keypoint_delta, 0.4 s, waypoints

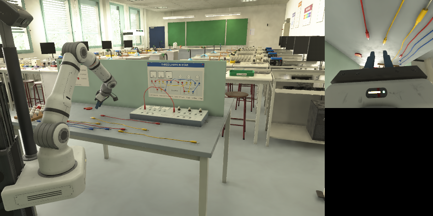R -452 431 1507, -51 80 32, -33 17 -93, 24. Base. Camera 525, -1 29 96, 100 3 0

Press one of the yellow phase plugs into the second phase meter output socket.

R481565492472470514456456520 B500500500
